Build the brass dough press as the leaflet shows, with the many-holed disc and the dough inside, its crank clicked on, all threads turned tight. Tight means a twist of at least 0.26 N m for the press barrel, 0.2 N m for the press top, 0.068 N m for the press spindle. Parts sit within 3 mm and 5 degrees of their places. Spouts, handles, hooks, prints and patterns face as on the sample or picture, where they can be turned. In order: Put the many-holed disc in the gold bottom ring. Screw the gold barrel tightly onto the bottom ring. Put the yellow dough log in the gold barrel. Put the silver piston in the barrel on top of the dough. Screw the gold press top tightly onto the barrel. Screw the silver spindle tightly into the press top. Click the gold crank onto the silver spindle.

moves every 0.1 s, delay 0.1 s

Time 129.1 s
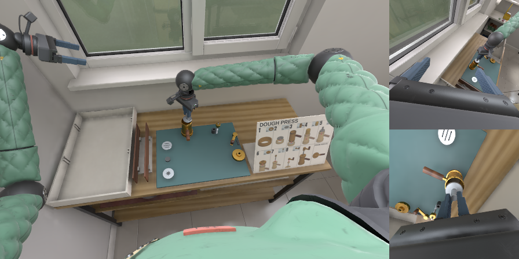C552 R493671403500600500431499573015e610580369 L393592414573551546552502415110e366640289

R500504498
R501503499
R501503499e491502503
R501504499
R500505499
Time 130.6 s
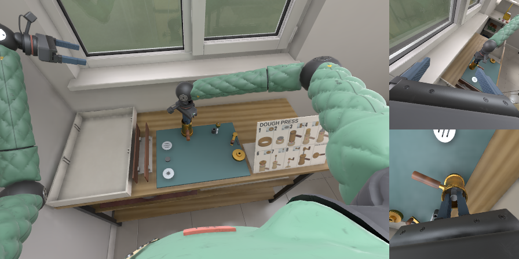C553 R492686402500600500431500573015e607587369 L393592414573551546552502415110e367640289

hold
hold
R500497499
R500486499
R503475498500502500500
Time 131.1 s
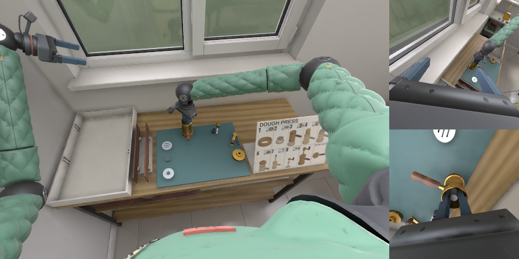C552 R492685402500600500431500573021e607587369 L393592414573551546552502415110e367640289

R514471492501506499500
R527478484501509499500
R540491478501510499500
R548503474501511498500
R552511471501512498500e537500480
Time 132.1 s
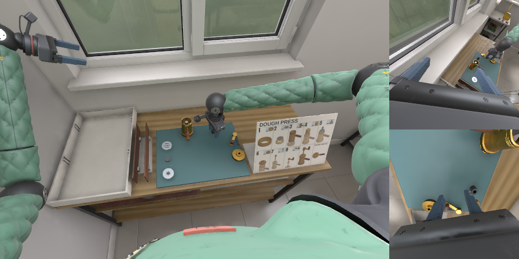C552 R529683380505600502459500591047e639582352 L392592415573551546552502415110e366640289

R550512471501512498500
R549513472500512498500e530496473
R547515473500511498500e527496474
R542518476501510498500e522498477
R530521482500508498500
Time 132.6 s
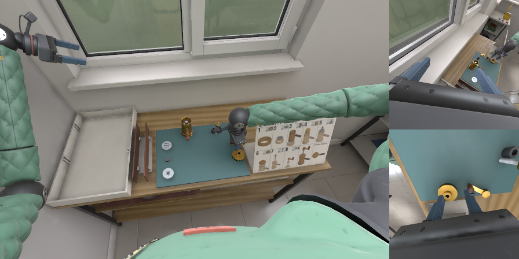C552 R554691366509600502479500598047e656580335 L392592415573551546552502415110e366640289

R517520489500506499500
R505512496500503499500
R501504498
hold
hold
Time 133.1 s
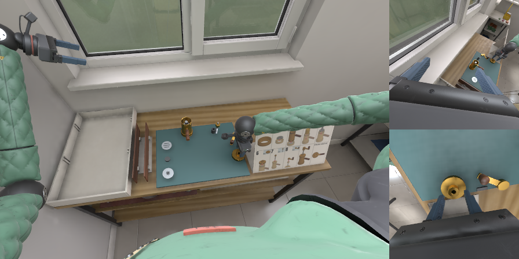C552 R561698363511599501486500599047e660581330 L392592415573551546552502415110e366640289

hold
hold
hold
R498498499
hold
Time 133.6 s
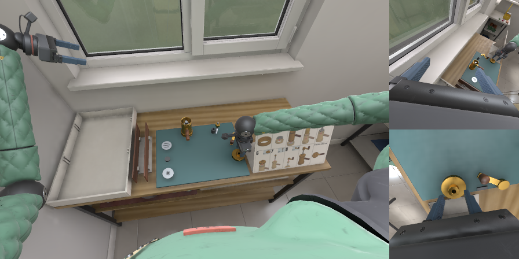C552 R561698363510599501486500599047e660581330 L392592415573551546552502415110e366640290

hold
hold
R500501498
R500504498
R499506498
R499506498
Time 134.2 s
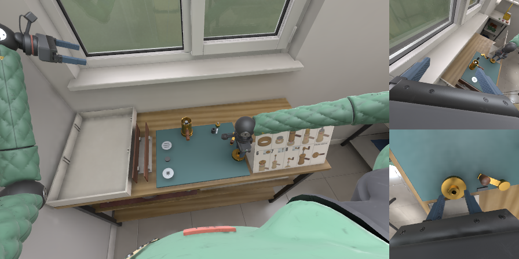C552 R560699363510599501486500599047e660581330 L392592415573551546552502415110e366640290

R499509498
R500511499
R500508499
R499503499
hold
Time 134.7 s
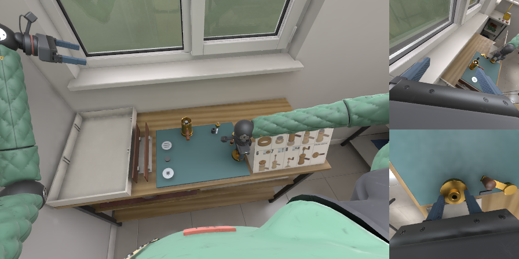C552 R560704362511599501486501599047e659584331 L392592415573551546552502415110e366640290

hold
R499498499500500500460
R499498499500500500460
R500499499500500500460
R500499499500500500472
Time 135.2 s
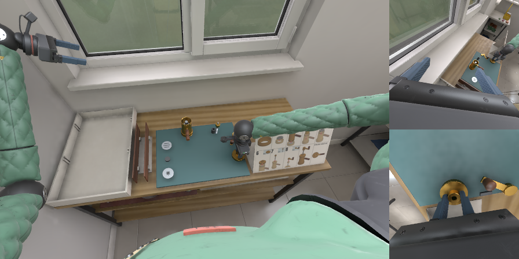C552 R560704362510599501486501599028e658584331 L392592415573551546552502415110e366640290

R500497499
R499487499500497500500
R497474500501492500500
R492464504501486500500e499486506
R486459508500482500500e494484512
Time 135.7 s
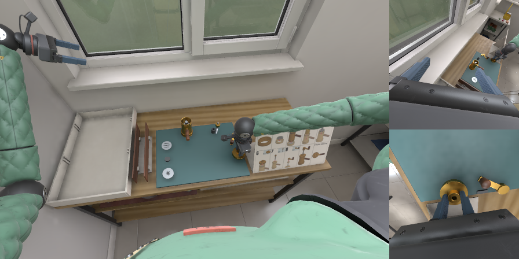C552 R559698363510599502478500598028e660582330 L392592415573551546552502415110e366640289

R476463513500481500500
R468469518500480500500
R464478521500481499500
R462483523500481499500
R461487522500481500500
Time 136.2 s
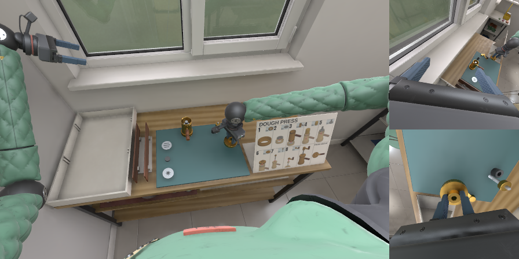C552 R547683371509599505449500586028e654577339 L392592415573551546552502415110e366640290

R460487523500480501500
R461488522500481500500
R461488522501481500500e464498529
R460488522501481500500e462496529
R461487523500480500500
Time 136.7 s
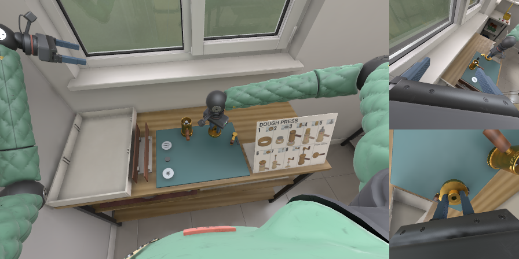C552 R526677385507599508421500561028e639577353 L392592415573551546552502415110e366640289

R461487523500480500500
R460487523500480500500
R461488522501481500500
R460488523501481500500
R460490523500481501500
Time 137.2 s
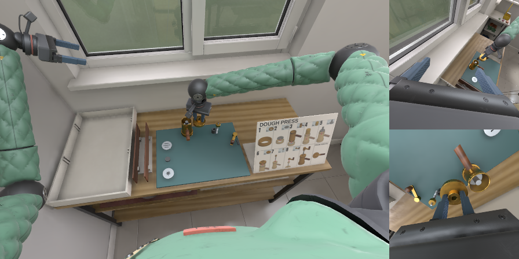C553 R508673396504599510406501533028e622574364 L393592414573551546552502415110e366640289

R462494521500481501500
R470500517501484500500
R480506511501485500500
R490505505500471500500e484499506
R497501501500456500500e493493504
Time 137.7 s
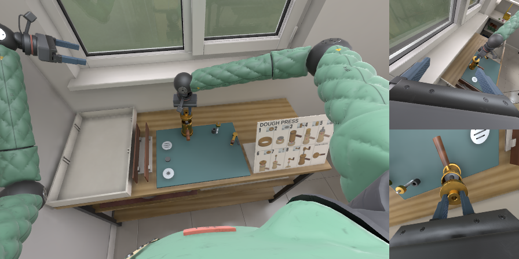C553 R491673407500599511400500498028e608574372 L393592414573551546552502415110e367640289

R500497499500449500500
R501499497500451500500
R501498498500465500500
R500498499500481500500
R500498499500493500500
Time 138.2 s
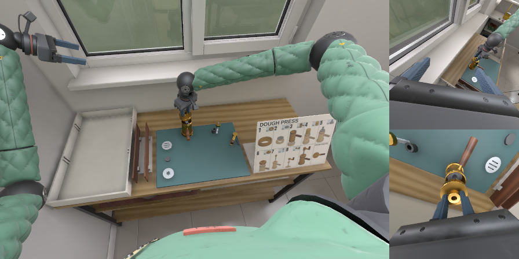C553 R490673407493599508429500430028e608569372 L393592414573551546552502415110e366640289

hold
hold
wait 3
R502498499
hold
hold
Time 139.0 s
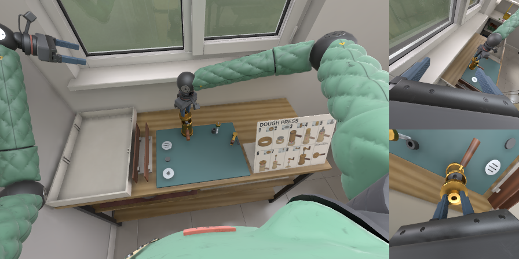C553 R490673407493599507431500427028e608569372 L393592414573551546552502415110e366640289

hold
R502501492
R504503486
R504505486
R503504491
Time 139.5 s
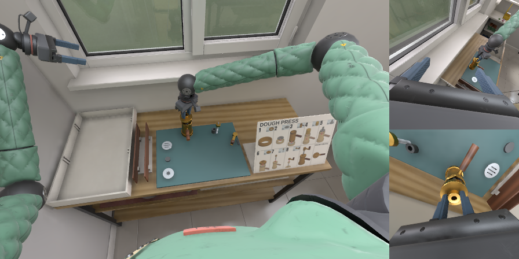C553 R491674403493599507431500427028e609570372 L393592414573551546552502415110e367640289

R502504495
R501503498
R500503499
R500502499
R500502499
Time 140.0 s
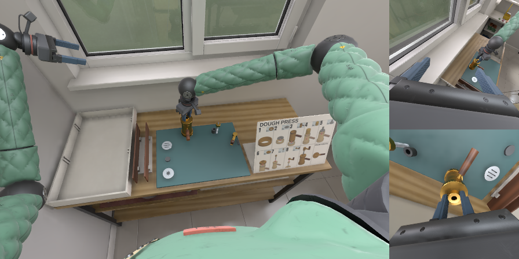C553 R492677402493599507431500427028e609571371 L393592414573551546552502415110e366640289

R501502499
R501502499
R501502499500503500500
R501501499500521500500e492505502
R501501499500542500500
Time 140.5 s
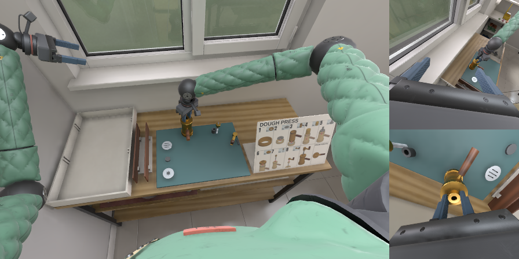C552 R491678402493599508428500430028e609572372 L393592414573551546552502415110e366640289

R501501499500552500500
R501501499500555500500
R502501499500556501500
R502501499500558501500
R502501499500558500500e488518500
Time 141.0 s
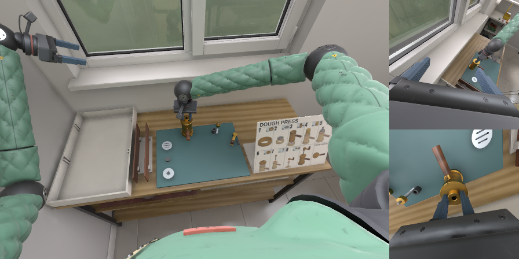C552 R492678402502599510402500517028e607578371 L393592414573551546552502415110e367640289

R502501499500557500500
R502501499500557500500
R502501499500558500500
R502501499500560500500
R502501498500559500500
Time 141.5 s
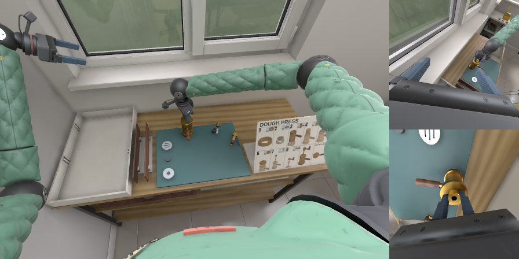C552 R492678402510599503463501593028e605586370 L393592414573551546552502415110e367640289

R502501498500559500500e494518496
R502501498500559500500
R502501498500559500500
R502501498500558500500
R502501498500558500500
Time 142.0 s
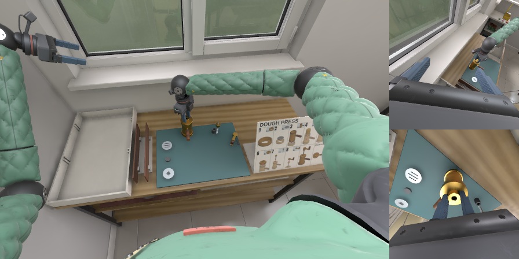C553 R492679402508599493561500579028e605595367 L393592414573551546552502415110e367640289

R501501498500559500500
R501501498500558500500e500516493
R501501498500558500500
R501501498500558500500
R501501498500559500500
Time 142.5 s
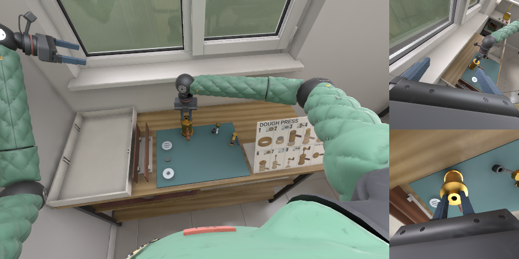C553 R492679402498599490599501487028e609602362 L393592414573551546552502415110e366640289

R501501499499557500500
R501501498499559500500
R501501498499558500500e501517490
R501501499500558500500
R501501499499540500500
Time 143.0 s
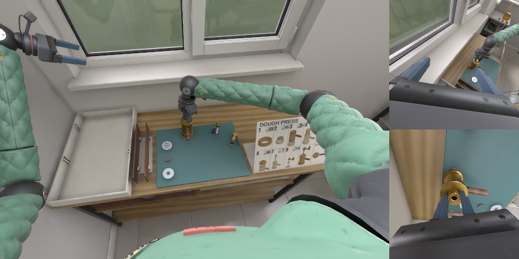C552 R491679402490599496541501409028e613610356 L393592414573551546552502415110e366640289

R501500499499518500500
hold
R501500499500501500500
hold
R501501499500500500515
hold
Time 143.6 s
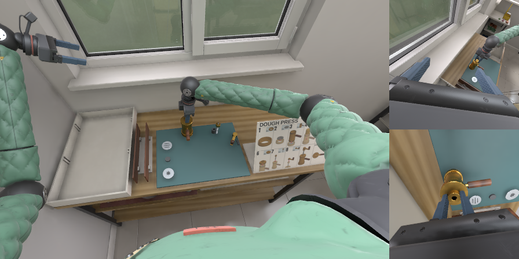C552 R491679402489599499516500401028e614613354 L393592415573551546552502415110e367640289

hold
hold
R500498499500499500500
R500497498500483499500
R501497497500462499500
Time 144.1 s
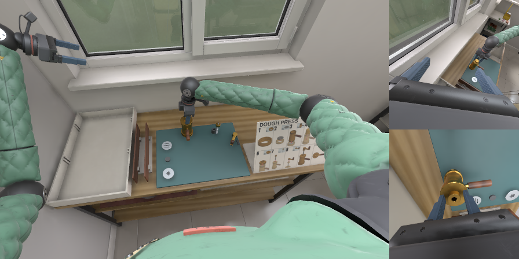C552 R491680402490599498519500402043e614613353 L393592414573551546552502415110e366640289

R501497498501449499500
R501498498501445499500e488485514
R501498499501444500500
R502498499501445500500
R502498498501446500500
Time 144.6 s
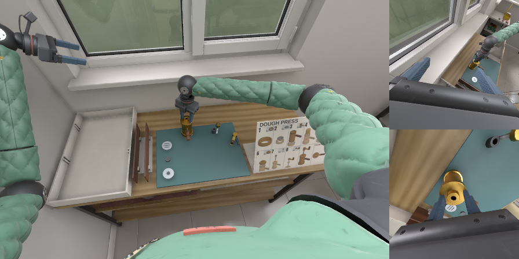C552 R492679402496600492590500456043e611606359 L393592414573551546552502415110e367640289

R502498499501446500500
R502499499501445500500e487485512
R501498500501446500500
R501498500501444500500
R501499499501445501500
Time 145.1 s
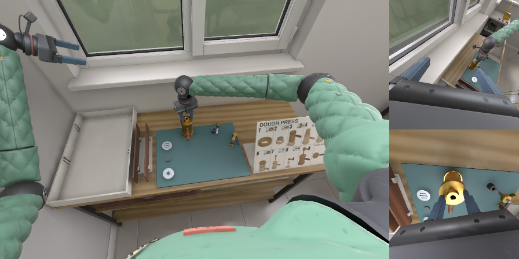C552 R492679402503600494587500549043e608598364 L393593414573551546552502415110e366640289

R501498500501445501500
R501499499501446501500
R500498500500445501500
R500499500500445501500e492487508
R500498500500445501500
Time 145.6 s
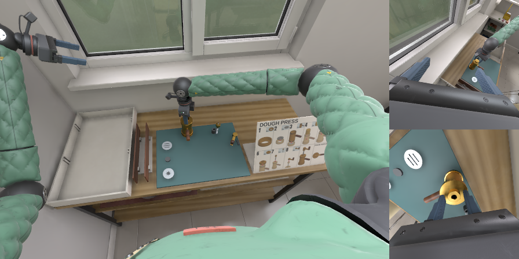C552 R492679402505600499507500600043e607592367 L393592414573551546552502415110e367640289

R500498500500445501500
R500498499499446501500
R500499499499445501500
R500499499499445501500
R500499499499446501500
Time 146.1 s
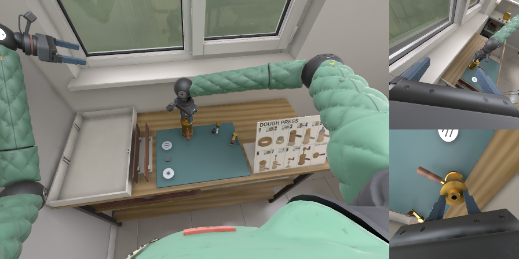C553 R492679402502600502427500568043e607585369 L393592414573551546552502415110e367640289

R500498499499446500500e492489506
R500498499499445500500
R500499498499445500500
R501499498499445500500
R501498499499448499500
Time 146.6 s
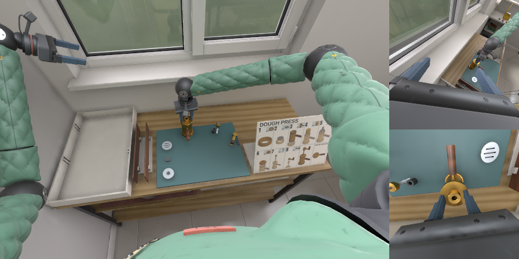C553 R492679402500600501403500477043e607578371 L393592414573551546552502415110e367640289

R501498499499452499500e488492506
R500498499499465500500
R500499499500480500500
hold
R500498499500498500500
